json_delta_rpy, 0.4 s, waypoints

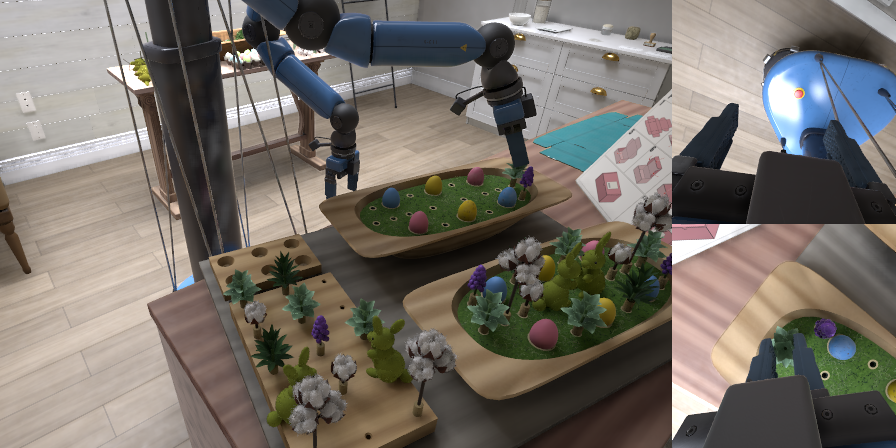R 649 179 950, 39 16 -91, 38 -93 0, 22. L 198 220 682, 0 0 -100, 0 -100 0, 94. Base. Camera 825 -700 1339, -47 68 -57, 81 59 2

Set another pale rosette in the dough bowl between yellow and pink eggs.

{"right": {"position": {"x": -0.2, "y": 0.0, "z": 0.1}, "grip": 0.43}, "left": {"position": {"x": 0.1, "y": 0.0, "z": 0.2}}}
